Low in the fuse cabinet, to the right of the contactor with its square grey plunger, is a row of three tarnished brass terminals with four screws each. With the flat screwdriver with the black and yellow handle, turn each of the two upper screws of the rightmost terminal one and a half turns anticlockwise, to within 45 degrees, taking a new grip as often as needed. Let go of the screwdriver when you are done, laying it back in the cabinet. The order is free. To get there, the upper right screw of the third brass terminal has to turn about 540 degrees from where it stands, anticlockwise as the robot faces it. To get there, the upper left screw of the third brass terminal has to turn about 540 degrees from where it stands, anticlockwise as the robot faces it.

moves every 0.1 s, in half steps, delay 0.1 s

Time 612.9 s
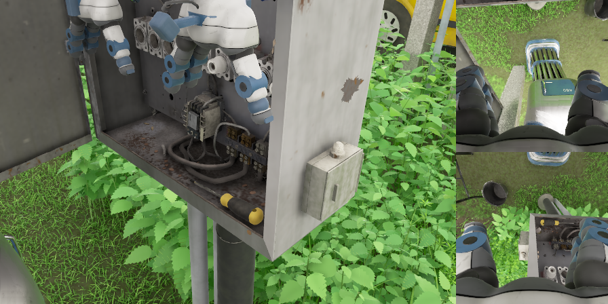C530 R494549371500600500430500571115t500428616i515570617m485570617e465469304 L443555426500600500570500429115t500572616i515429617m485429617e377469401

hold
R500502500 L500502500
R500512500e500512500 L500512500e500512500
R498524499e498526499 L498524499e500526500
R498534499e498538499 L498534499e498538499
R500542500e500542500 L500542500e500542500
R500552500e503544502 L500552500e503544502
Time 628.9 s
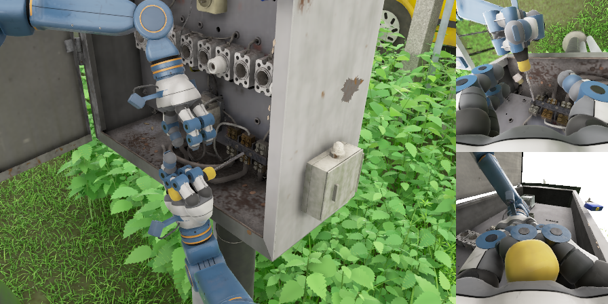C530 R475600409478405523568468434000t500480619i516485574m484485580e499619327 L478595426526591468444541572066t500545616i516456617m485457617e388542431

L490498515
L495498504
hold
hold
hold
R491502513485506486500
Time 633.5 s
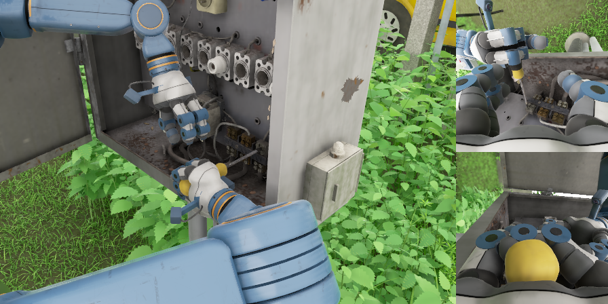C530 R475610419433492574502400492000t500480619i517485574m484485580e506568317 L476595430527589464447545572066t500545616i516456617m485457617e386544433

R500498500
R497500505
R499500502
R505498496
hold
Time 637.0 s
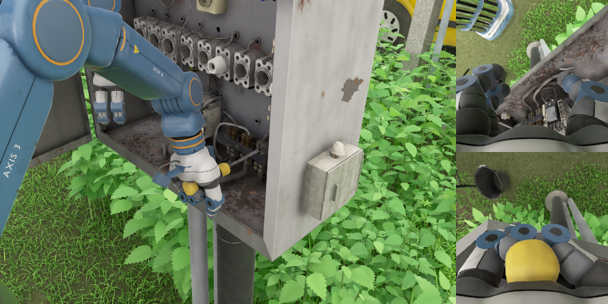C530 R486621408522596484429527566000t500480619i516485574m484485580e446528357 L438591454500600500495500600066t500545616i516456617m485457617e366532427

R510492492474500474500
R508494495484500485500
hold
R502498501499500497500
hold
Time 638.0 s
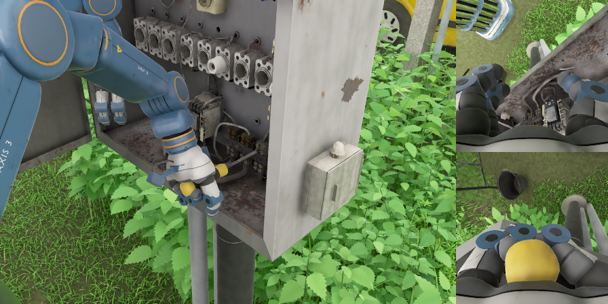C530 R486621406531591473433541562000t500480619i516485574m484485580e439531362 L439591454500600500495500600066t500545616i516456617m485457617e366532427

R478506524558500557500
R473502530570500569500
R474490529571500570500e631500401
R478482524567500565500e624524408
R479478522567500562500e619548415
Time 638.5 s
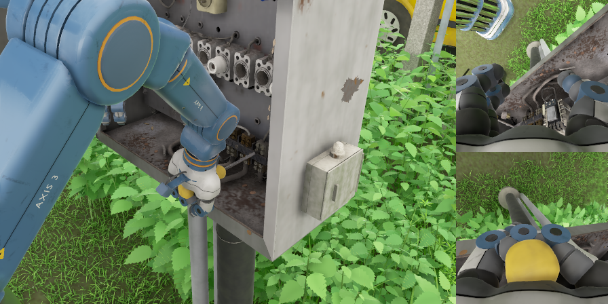C530 R478621413473591531433459562000t500480619i516485574m484485580e466525341 L439591453500600500495500600066t500545616i516456617m485457617e366532427

R481474521567500565500e617572423
R484468518568500568500m499540449e614596431
R489460514575502572500e612628437
R492454512580502578500
R501450506584502580500
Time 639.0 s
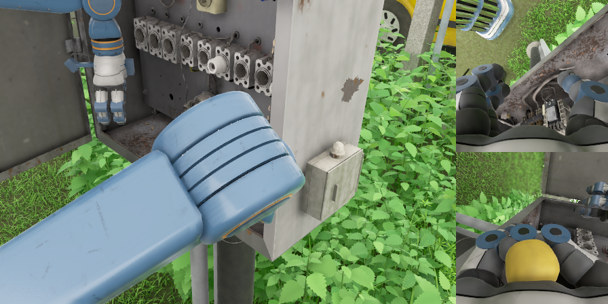C530 R473613418434525571480403516000t500480619i516485574m484485579e497546322 L438591454500600500495500600066t500545616i516456617m485457617e366532427

R507450497584502580500
R512454489582502579500
R516460482580500578500e494682532
R520468480571500570500
R517478480560502558500
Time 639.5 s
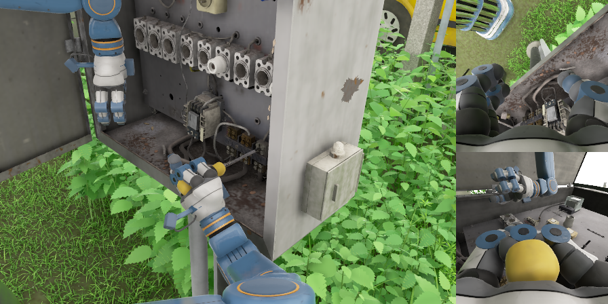C530 R476602416449436557542423452000t500480619i516485574m484485579e508595320 L438591453500600500495500600066t500545616i516456617m485457617e366532427

R514486483546502544500
R510492488533500531500
R506496494518500516500
R502498501506500506500
R501498503
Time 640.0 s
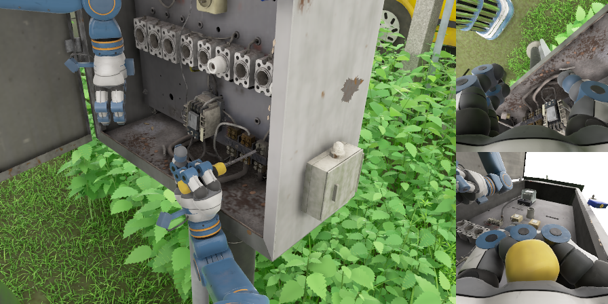C530 R479599413478406527563465430000t500480619i516485574m484485579e500616329 L438591454500600500495500600066t500545616i516456617m485457617e366532427

R501498503
R502500501
R501502498
R500498500
R499494502
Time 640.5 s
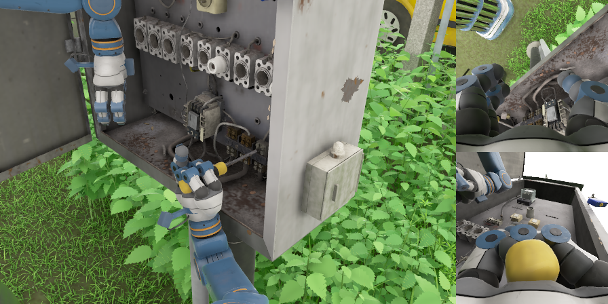C530 R480599413479406527563466430000t500480619i516485574m484485579e500617329 L438591454500600500495500600066t500545616i516456617m485457617e366532427

R500498500
R502504497
R501502498
R499498502
R501496503
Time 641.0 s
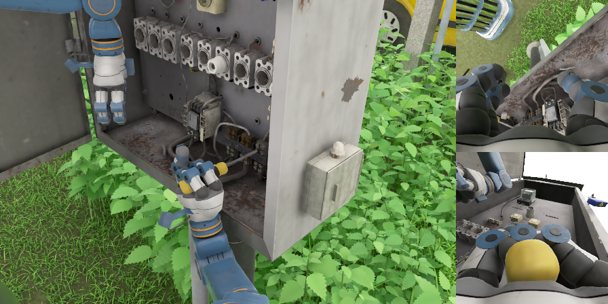C530 R480599413479406527563466430000t500480619i516485574m484485579e500617329 L438591454500600500495500600066t500545616i516456617m485457617e366532427

hold
R502498501
hold
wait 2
R498502503492500490500
R493504507481500481500
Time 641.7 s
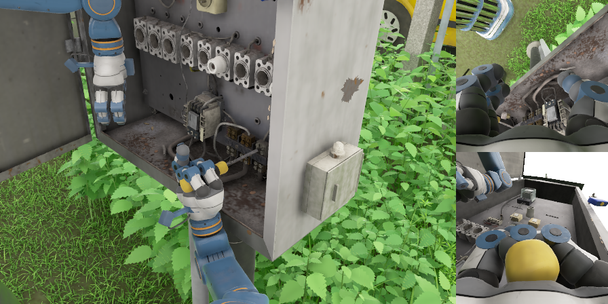C530 R480599414479406527563466430000t500480619i516485574m484485579e500617330 L438591453500600500495500600066t500545616i516456617m485457617e366532427

R491506511472500473500
R490508512467500467500
R490512512466500464500
R490514512465500463500
R491516511463500462500
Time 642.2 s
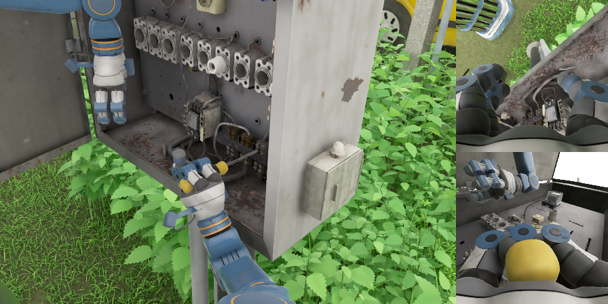C530 R478601416458424549551435443000t500480619i516485574m484485579e506604323 L438591453500600500495500600066t500545616i516456617m485457617e366532427

R492516509463498462500
R495516508463498464500e505410489
R495518508463500464500e499406494
R496520507463500462500
R497520505463500462500
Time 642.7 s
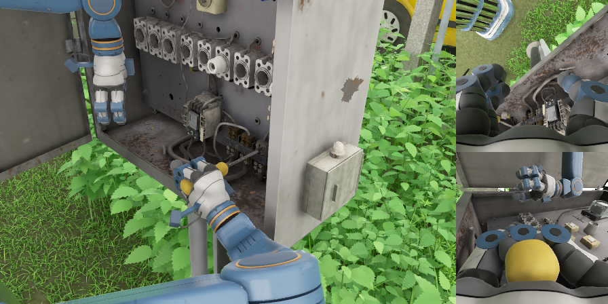C530 R476606419438461569524408470000t500480619i516485574m484485579e508582319 L438591453500600500495500600066t500545616i516456617m485457617e366532427

R498520503463500462500
R499520502462498463500
R500520500462498463500
R503520499463500462500
R504520498463500462500
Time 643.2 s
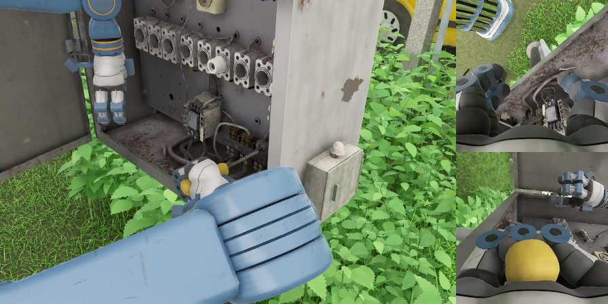C530 R475612419433509574491400504000t500480619i516485574m484485579e503559319 L438591453500600500495500600066t500545616i516456617m485457617e366532427

R505518496463500464500
R506518494463500464500
R507518493462500463500
R510516492462500463500
R510514492462500463500
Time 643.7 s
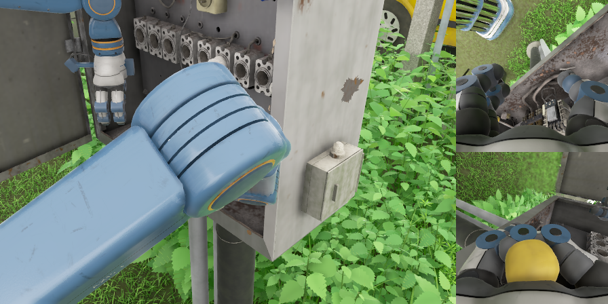C530 R476617418442549565463413532000t500480619i516485574m484485579e491540325 L438591453500600500495500600066t500545616i516456617m485457617e366532427

R511512490462500463500
R512512489462498463500
R512510489463498462500
R513510487463500462500
R513508487462500463500
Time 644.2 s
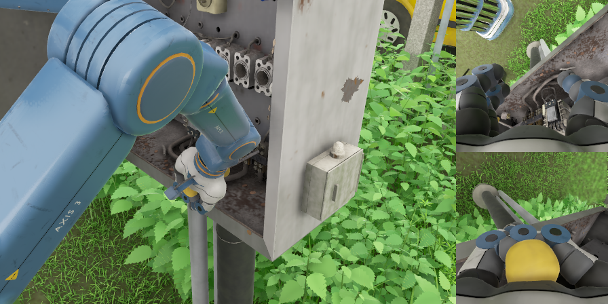C530 R479620415467586539437450559000t500480619i516485574m484485579e474527336 L438591453500600500495500600066t500545616i516456617m485457617e366532427

R513504487462500463500e423488557
R516502486462500463500e423496557
R516502486462500463500e426504555
R516500486463498462500
R516498486463498462500
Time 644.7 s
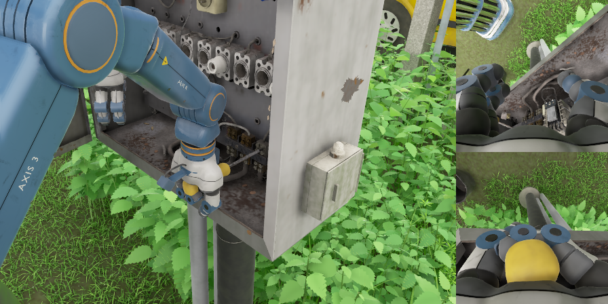C530 R483622411495599510428490569000t500480619i516485574m484485579e455525350 L438591453500600500495500600066t500545616i516456617m485457617e366532427

R516496486462500463500
R515494488463500464500m499540449
R512494489468500468500
R510494492474500474500
Rm500540449
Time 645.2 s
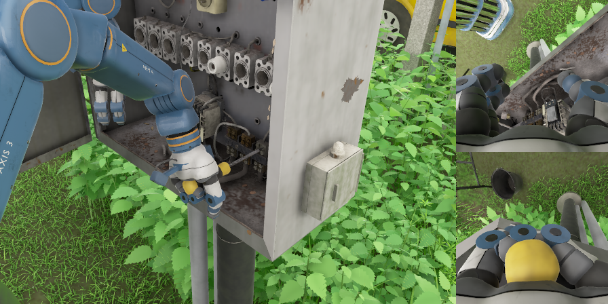C530 R487621407527594478432535564000t500480619i516485573m485485579e440531362 L438591453500600500495500600066t500545616i516456617m485457617e366532427

R503498499494498494500
hold
hold
R492500497505500503500
R483502494513500513500
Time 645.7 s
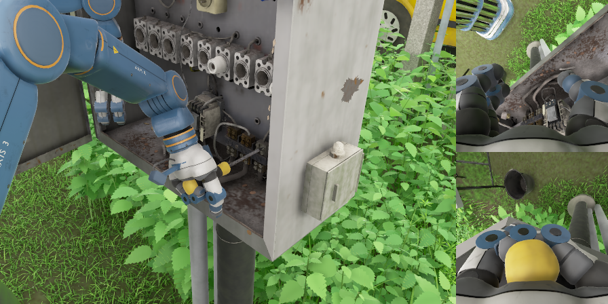C530 R488620406536588470435547560000t500480619i516485573m484485579e437533364 L438591453500600500495500600066t500545616i516456617m485457617e366532427

R477506499528500527500
R476508511543500540500
R474508521558500557500m500540449e594464421
R470502528570498569500e624478404
R473492528571500570500e635502399
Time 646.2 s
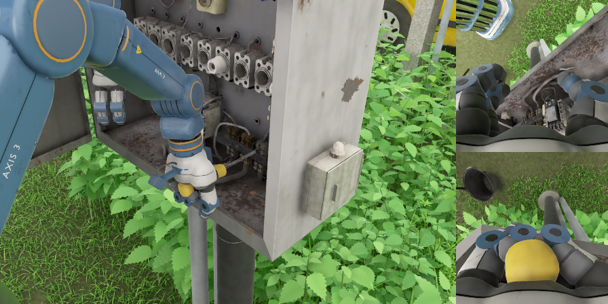C530 R482622409505600499428504569000t500480619i516485574m484485579e451524351 L438591454500600500495500600066t500545616i516456617m485457617e366532427

R476484525569500566500e630526406
R478480524567500565500
R481474521566500564500
R485470516567500565500
R486462515573500571500e610624437
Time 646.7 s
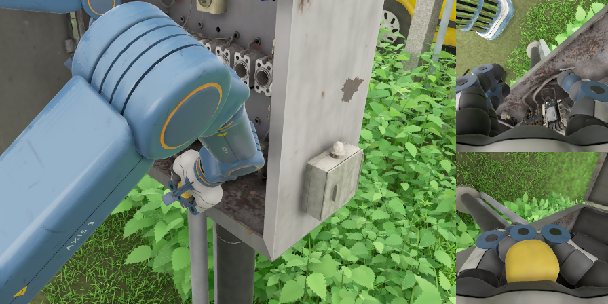C530 R475618416450567555451426546000t500480619i516485573m484485579e485533328 L438591454500600500495500600066t500545616i516456617m485457617e366532427

R490454512579500577500e598654452
R498450506582502579500e581678464
R507450497584502580500e555692485
R514452490584502580500
R518458483582502579500
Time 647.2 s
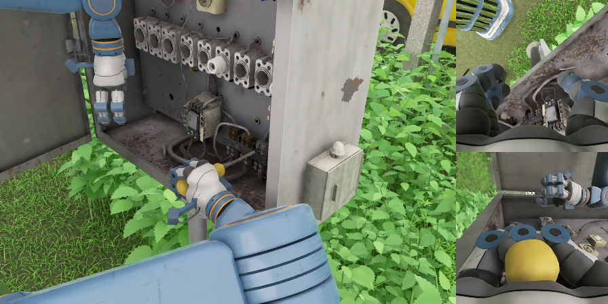C530 R474607418434475571515403480000t500480619i516485573m484485579e508574317 L439591453500600500495500600066t500545616i516456617m485457617e366532427

R520468480573502571500
R520478480562502562500
R516484482548502548500
R511490486533500533500
R507496493520500517500i498538455
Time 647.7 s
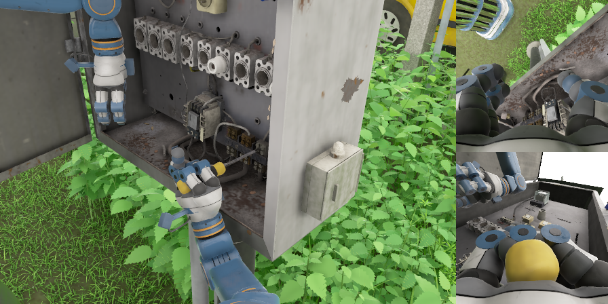C530 R478600414469413537559451435000t500480619i516484573m484485579e502613326 L438591454500600500495500600066t500545616i516456617m485457617e366532427

R504498500
R502496504502500501500
hold
R500500500
R501504498
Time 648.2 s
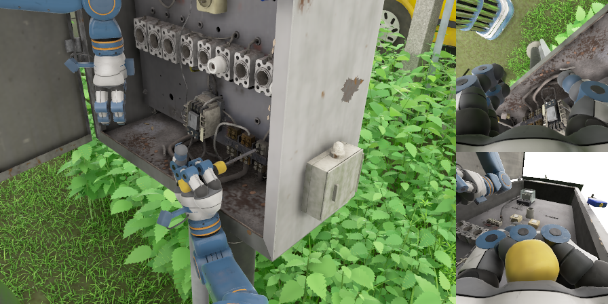C530 R480599413479406526564466430000t500480619i516484573m484485579e500617329 L438591454500600500495500600066t500545616i516456617m485457617e366532427

R500500500
R499494502
R500496500
R504504498
Rm499540449
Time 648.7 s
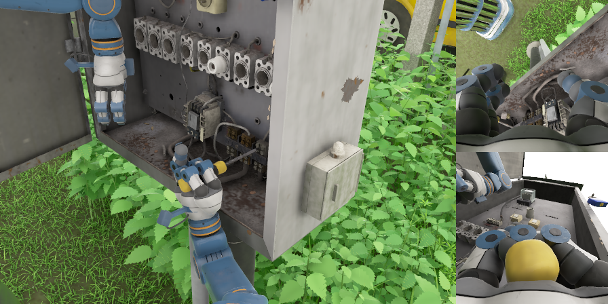C530 R480599413479406527564466431000t500480619i516484573m484485579e500617329 L438591454500600500495500600066t500545616i516456617m485457617e366532427

R502498501
R501496503
R501496503
hold
hold
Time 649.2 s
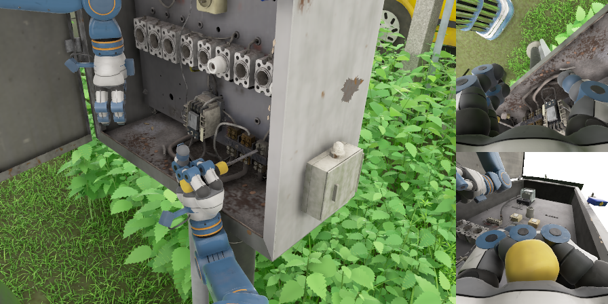C530 R480599414479406527563466430000t500480619i516484573m484485579e500617330 L438591453500600500495500600066t500545616i516456617m485457617e366532427

hold
R497502505492500490500
R493504507481500481500m499540449
R491506511472500473500
R489508514468498465500e527432477
R490512512465500463500e526424474
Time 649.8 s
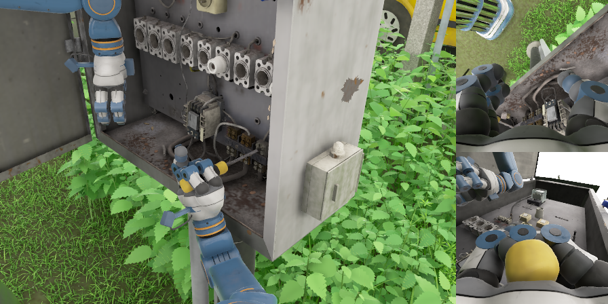C530 R479600415469413538558451436000t500480619i516484573m484485579e503612326 L438591453500600500495500600066t500545616i516456617m485457617e366532427

R490514512465500463500e522420474
R491516511465498463500
R492516509463500462500
R493516507463500462500
R495518508465498463500
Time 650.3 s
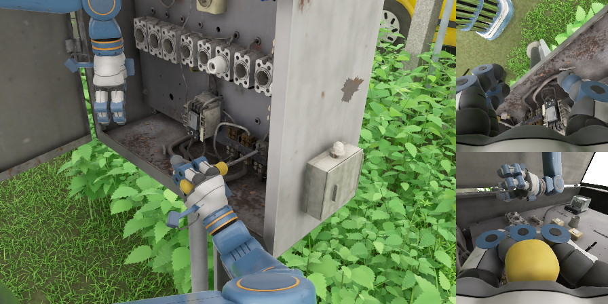C530 R476604418445445563536417458000t500480619i516484573m484485579e508591319 L438591453500600500495500600066t500545616i516456617m485457617e366532427

R496520507465500463500
R497520505463500462500
R498520503462498463500
R499520502462500463500
R502520501463500462500
